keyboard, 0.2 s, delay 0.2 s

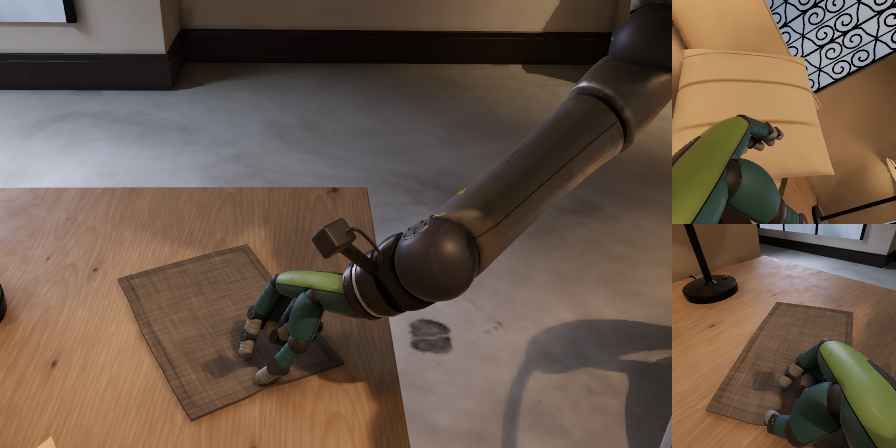R -70 486 535, -53 79 -30, -50 0 87, 17, tips 16 25 124, 16 70 126, 6 43 74, -10 40 66, -22 40 59. L 185 261 33, -70 -11 70, 71 -15 69, 96, tips 15 12 123, 21 -106 124, 4 -106 125, -13 -107 122, -28 -104 102. Camera 1097, 1 52 86, 100 -2 0

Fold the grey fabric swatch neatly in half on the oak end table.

R> x17 thumb 3 19 -9 index 4 -18 -10 middle 0 0 -3 ring 0 0 -3 little 1 0 -2
